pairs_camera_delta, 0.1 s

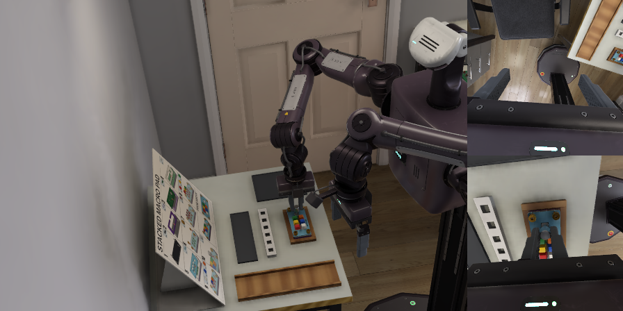R 198 159 2063, 9 76 65, 99 -14 3, 16. L 255 171 1449, 9 76 65, -33 -59 74, 110. Base. Camera 1532, -9 -76 -65

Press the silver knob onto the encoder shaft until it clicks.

R: position x=+0 y=+4 z=+3 grip=-16 | L: position x=+0 y=+0 z=+0 rotation rx=+0.0 ry=+0.0 rz=-0.1 | base forward=+0 left=+0 turn_left=+0.0
